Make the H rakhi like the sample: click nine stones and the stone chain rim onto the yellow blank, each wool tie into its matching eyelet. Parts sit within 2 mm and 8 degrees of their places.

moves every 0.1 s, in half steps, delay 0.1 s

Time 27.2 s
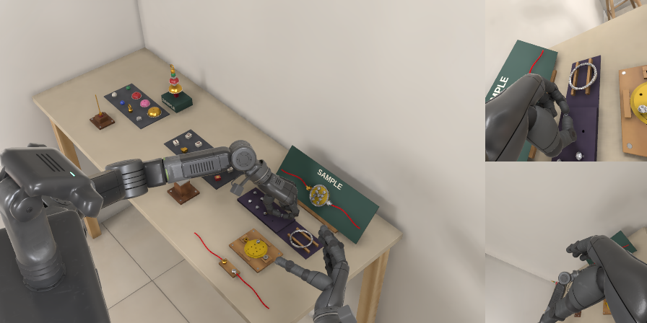C543 R519722426437483576576505565096t515488623i521606624m504606625r487607622l472604602e488774324 L513802516508600497406508533000t518466606i519446608m507456568r490459561l479460555e412756511

L442486436
L442498436
L444508437
L454516447
L471518466
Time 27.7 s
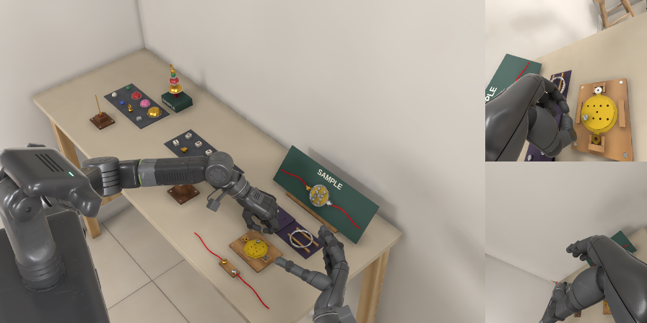C543 R519722426437483576576505565096t515488623i521606624m504606625r487607622l472604602e488774324 L499800500508600498406508533000t518466606i519446608m507456568r490459561l479460555e396757514

L486516483
L494512492
L497508497
L499504499500502500500
hold
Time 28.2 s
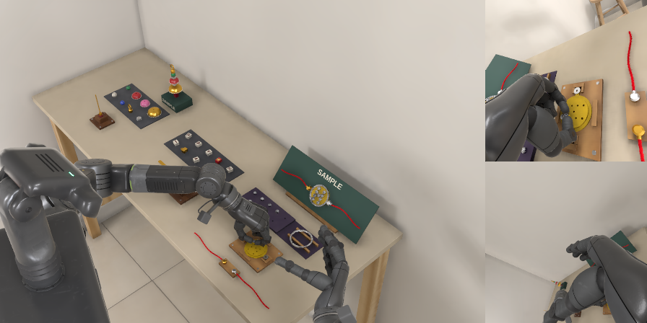C543 R519722426437483576576505565096t515488623i521606624m504606625r487607622l472604602e488774324 L494804496508600497406508533000t518466606i519446608m507456568r490459561l479460555e392758514

hold
hold
L501498499
L503500497
L501504499
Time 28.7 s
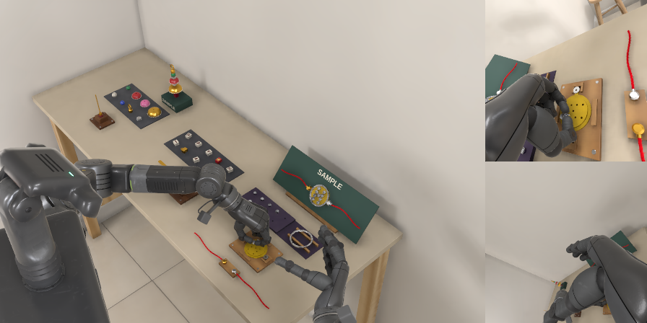C543 R519722426437483576576505565096t515488623i521606624m504606625r487607622l472604602e488774324 L495804496508600497406508534000t518466606i519446608m507456568r490459561l479460555e392758514

L499506499
L499504499
hold
hold
Lt500499500i500502499
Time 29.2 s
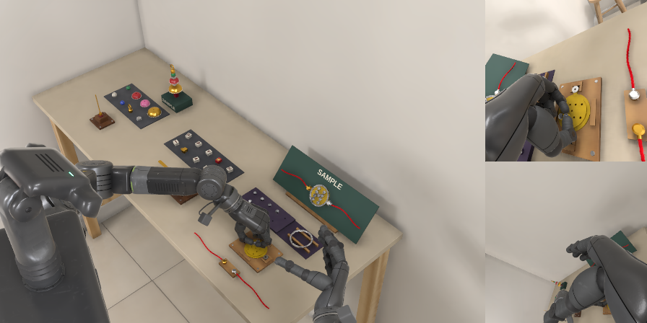C543 R519722426437483576576505565096t515488623i521606624m504606625r487607622l472604602e488774324 L495806495508600497406508534000t518466606i519446608m507456568r490459561l479460555e392759513

Lt500499500i500501500
Lt500501500i500499500
Lt500502500
Lt500503500i500498500
Li499493500m500500502r500500502l500500502
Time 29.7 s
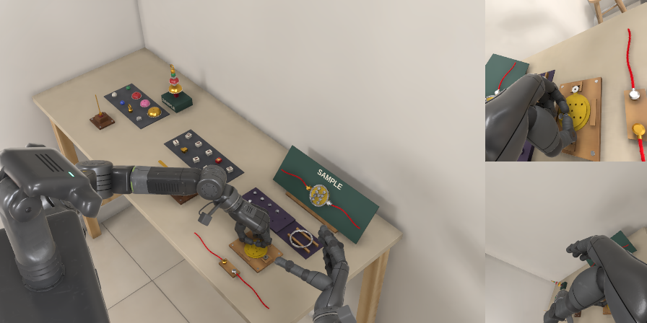C543 R519722426437483576576505565096t515488623i521606624m504606625r487607622l472604602e488774324 L495806495508600497406508534001t518467606i519445608m507456568r490459561l479460555e392759513

Lt499500500m500500504r500501503
Lt500498500i499496499m500500504
Lm500500503r500500502l500500502
L499492499r500500502
L499488499m499500501r500500502
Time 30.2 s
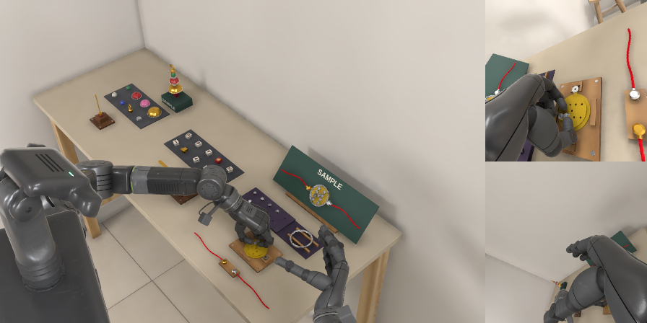C543 R519722426437483576576505565096t515488623i521606624m504606625r487607622l472604602e488774324 L495806495508600497406508534005t517468606i518439608m507457573r490460564l478460557e392759513

L494486503l500501501
L487488504m500500501
L482492507
L482496507l501500501
L489502506
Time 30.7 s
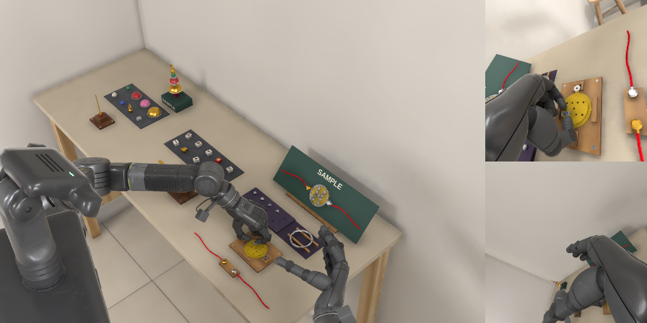C543 R519722426437483576576505565096t515488623i521606624m504606625r487607622l472604602e488774324 L493803497508600497406508534004t518467606i518439608m506457574r490460566l478461559e390757515

L496506501
L499514501
L499520499
L497522500
L496528501
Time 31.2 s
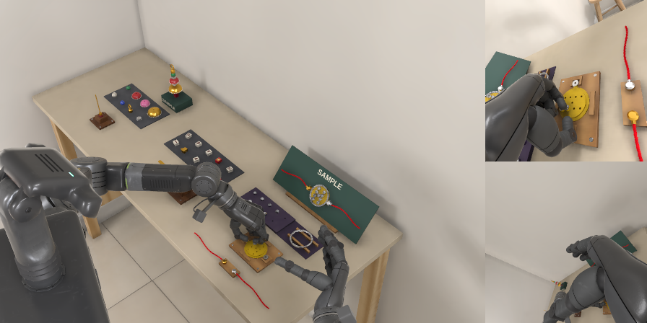C543 R519722426437483576576505565096t515488623i521606624m504606625r487607622l472604602e488774324 L492805498508600497406509534004t518467606i519440606m506457574r490460566l479461560e389757514

L494526500500500503500i499499504
Li499498505
Li498497506
Li498496507
L493520502t500504500i498491507
L493504502t500507501i497487508
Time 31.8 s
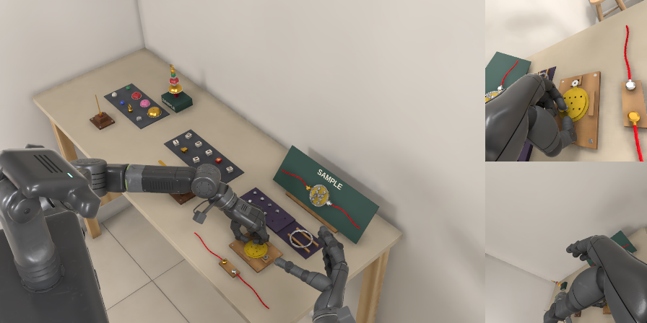C543 R518722425437483576576505565096t515488623i521606624m504606625r487607622l472604602e488774324 L492806498510599496406510534003t518467606i519441604m507457574r490460566l479461560e389757514

L496488504i497485507
L506476520501498501500t500503500i497486506
L518470537501496501500i498489504
L523474553500496500500i501502498
L526484562500496500500i501507496
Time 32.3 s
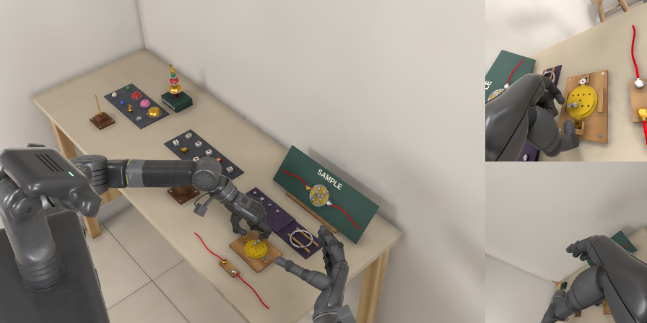C543 R519722426437483576576505565096t515488623i521606624m504606625r487607622l472604602e488774324 L493802502508600497406509532018t518473607i516425612m506457574r490460566l479461560e390755515

L528494566500496500500i501507496
L528500566500496500500
L524508559500496500500
L518514545503496500500
L510516527503496500500
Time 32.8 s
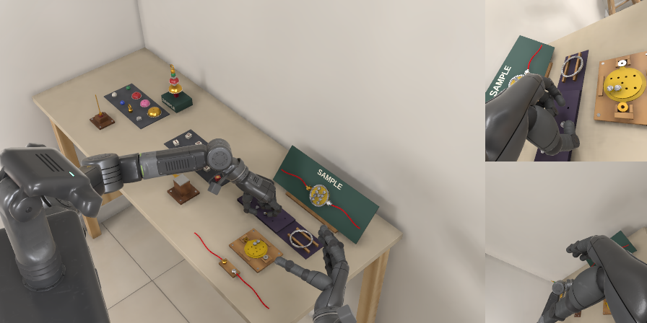C543 R519722426437483576576505565096t515488623i521606624m504606625r487607622l472604602e488774324 L500801519508600496405509529014t518474606i517432608m506457574r490460566l479461560e398755515

L504514513
L500508503
hold
L500498497
hold
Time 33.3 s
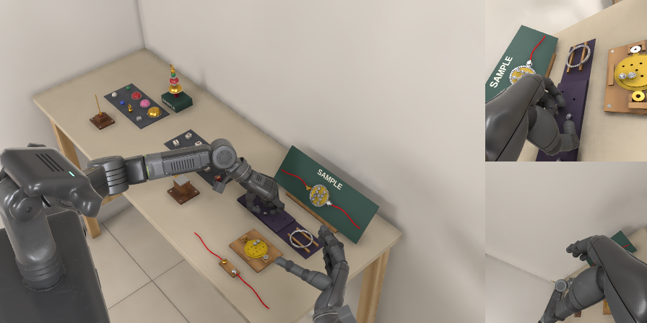C543 R519722426437483576576505565096t515488623i521606624m504606625r487607622l472604602e488774324 L502805523508600498404508527014t518474606i517432608m506457574r490460566l479461560e401756514

hold
hold
hold
L497496497
hold
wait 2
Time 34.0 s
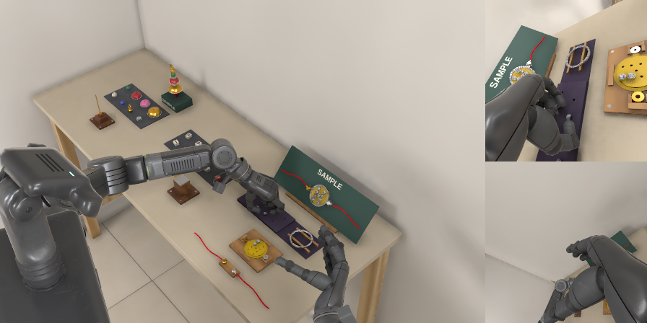C543 R519722426437483576576505565096t515488623i521606624m504606625r487607622l472604602e488774324 L502804523508600498404508527014t518474606i517432608m506457574r490460566l479461560e401756514

L500504497t500498500i501505500
L501508499
L501510499t500498500i501505500
L499506499t500497500i500505500
L499504499t500497500i500505500
L499502499t500497500i500505500
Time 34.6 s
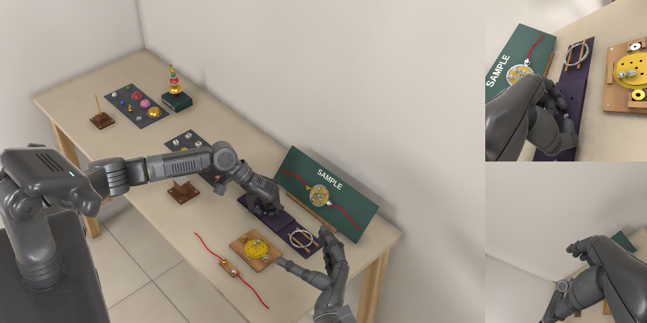C543 R519722426437483576576505565096t515488623i521606624m504606625r487607622l472604602e488774324 L502807523508600498404508528008t517471607i518438608m506457574r490460566l479461560e401757514

Lt500497500i501505500
Lt500497500i501505500
Lt500497500i501505500
Lt500497500i500505499
Lt500500499i500502498m500500499l500500499
